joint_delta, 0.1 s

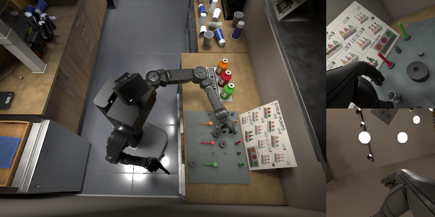R joints -20 14 -2 138 28 50 -29, 353 -245 372, 80 -18 57, -57 3 82, 81, tips 13 -10 103, 18 89 104, 3 90 105, -11 90 102, -24 88 86. L joints 80 43 -95 85 53 -53 57, 638 211 93, 0 -1 -100, -100 -1 0, 42, tips 13 -12 104, 20 -66 105, 5 -67 105, -8 -34 55, -18 -33 50. Torso joints 772. Base. Camera 396 -308 1275, -19 37 -91, 91 42 -1

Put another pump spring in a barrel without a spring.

Rt500500500i500500500m500500500r500500500l500500500 L490495498489493511502496t500497500i500503500m500503500r500500500l501500499 B500500500
